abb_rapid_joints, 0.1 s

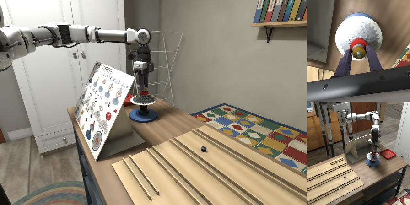R joints -58 97 90 101 83 89 16, 746 62 164, 0 0 -100, 86 51 0, 33. Torso joints 686. Base. Camera 345 -548 377, 56 74 -38, 80 -60 3
MoveAbsJ [-57.9,96.7,89.6,101.2,83.3,88.9,16.4], vmax, fine, tool0;
g_MoveTo 33.0;
Set_torso [686.1];
Set_base [0.0,0.0,0.0];

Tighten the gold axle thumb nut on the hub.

MoveAbsJ [-57.9,97.9,90.5,101.3,82.4,87.8,-9.5], vmax, fine, tool0;
Set_base [-0.1,0.1,0.0];
